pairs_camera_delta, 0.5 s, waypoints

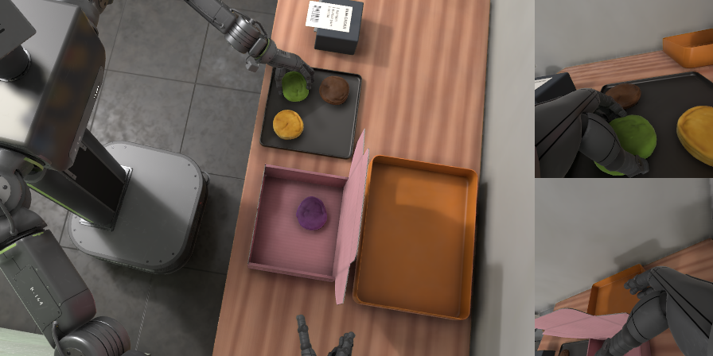R 100 260 900, 17 -81 56, 87 39 30, 81, tips 13 -10 103, 18 89 104, 3 90 105, -11 90 102, -24 88 86. L 72 -237 1377, 21 70 69, -97 21 8, 61, tips 13 -3 105, 17 -74 105, 3 -78 105, -11 -74 102, -23 -75 92. Base. Camera 1284, 0 -27 -96

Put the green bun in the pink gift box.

R: position x=+0 y=+0 z=+0 thumb thumb_x=+0 thumb_y=+0 thumb_z=+0 index index_x=+0 index_y=+0 index_z=+0 ring ring_x=+0 ring_y=+0 ring_z=+0 | L: position x=+0 y=-1 z=-3 grip=-7 thumb thumb_x=+0 thumb_y=-3 thumb_z=+0 index index_x=+0 index_y=+3 index_z=+0 middle middle_x=+0 middle_y=+3 middle_z=+0 ring ring_x=+0 ring_y=+5 ring_z=+0 little little_x=+0 little_y=+4 little_z=+0 | base forward=+0 left=+0 turn_left=+0.0
